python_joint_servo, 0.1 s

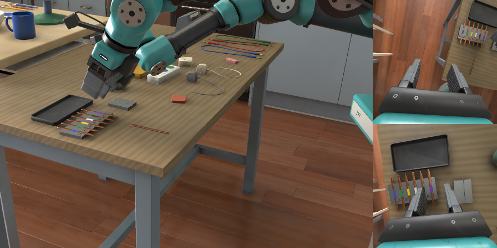R joints -15 75 47 -55 46 -113, 926 -71 882, 51 -20 -84, -36 -93 0, 40. L joints -5 54 53 -13 49 166, 877 250 1024, 43 -17 -89, -35 -94 1, 60. Camera 710 1124 1370, -1 -90 -44, -100 0 4
right.servo_j([-0.263, 1.307, 0.828, -0.967, 0.805, -1.977])
right.gripper.move(0.040)
left.servo_j([-0.081, 0.937, 0.917, -0.235, 0.861, 2.904])
left.gripper.move(0.060)

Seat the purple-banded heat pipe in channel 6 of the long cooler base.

right.servo_j([-0.244, 1.221, 0.918, -0.965, 0.792, -1.990])
right.gripper.move(0.060)
